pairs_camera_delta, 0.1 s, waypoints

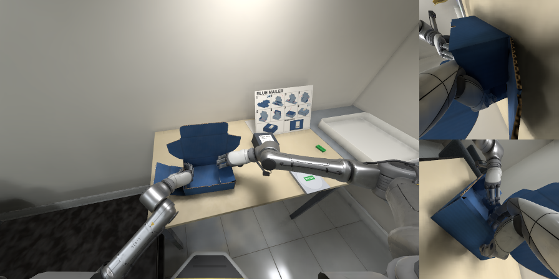R 88 136 723, -30 38 87, -95 -7 -30, 46, tips 14 21 134, 25 83 136, 6 84 135, -11 80 131. L -130 153 725, -15 -33 93, -99 7 -14, 0, tips 17 -43 133, 25 -56 134, 7 -55 134, -11 -55 130. Base. Head 0 45. Camera 666, 0 -71 -71

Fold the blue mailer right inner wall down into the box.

R: position x=-1 y=+2 z=+2 rotation rx=+4.3 ry=+2.0 rz=-1.0 grip=-6 thumb thumb_x=-1 thumb_y=+4 thumb_z=-1 index index_x=+0 index_y=-3 index_z=+0 middle middle_x=+0 middle_y=-1 middle_z=+0 ring ring_x=+0 ring_y=-2 ring_z=+0 | L: position x=-1 y=+5 z=+5 rotation rx=+1.2 ry=+0.2 rz=+0.3 thumb thumb_x=+5 thumb_y=-37 thumb_z=-21 index index_x=-5 index_y=+19 index_z=-10 middle middle_x=-2 middle_y=+9 middle_z=-6 ring ring_x=+0 ring_y=+4 ring_z=-2 | base forward=+0 left=+0 turn_left=+0.0 | head pan=+0.0 tilt=-0.3
